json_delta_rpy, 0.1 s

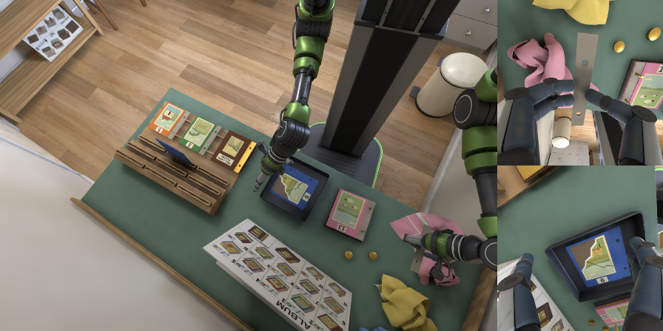R 394 -232 83, 2 -5 -100, -88 47 -4, 126, tips 0 -80 143, 12 78 144, -12 78 144. L 480 259 123, 0 0 -100, -9 -100 0, 12, tips 0 15 129, 12 -14 131, -12 -14 131. Base. Camera 677 -95 1011, -29 -23 -93, -36 92 -12

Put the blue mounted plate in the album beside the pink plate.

{"right": {"position": {"x": -0.9, "y": -22.5, "z": 3.5}, "rotation": {"roll": -0.3, "pitch": -1.3, "yaw": -5.0}}, "left": {"grip": 0.00}}
